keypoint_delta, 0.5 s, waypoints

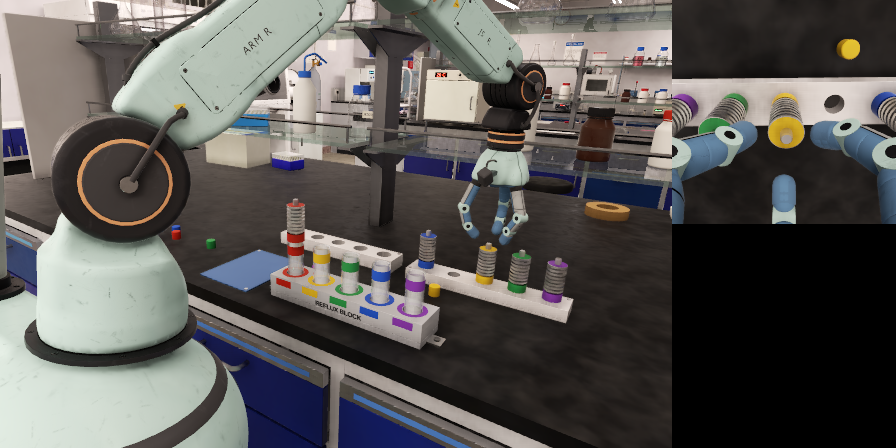R 287 261 773, -1 100 1, -42 -1 91, 43, tips 0 -30 147, 26 15 147, -25 15 147. Base. Camera 1205, 1 31 95, 100 -2 0

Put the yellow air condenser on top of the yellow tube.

R499530501504501495500501504t500501499i499499500m501499499
